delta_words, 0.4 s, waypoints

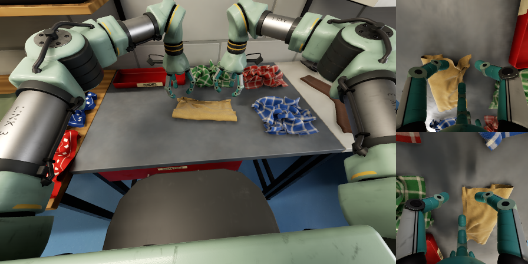R 124 364 513, 0 100 0, -47 0 -88, 57, tips 0 -37 146, 31 18 147, -31 18 147. L -77 365 504, 0 100 0, -44 0 90, 57, tips 0 36 147, 31 -18 147, -31 -18 147. Base. Head -5 51. Camera 1207, 0 78 62, 100 0 0

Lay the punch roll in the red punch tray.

R right 8 up 2 near 27 ccw 17 open 8t500496500i504502500m496502500 L left 8 up 2 near 22 cw 18 open 8t500504500i504499500m496499500 B501500500
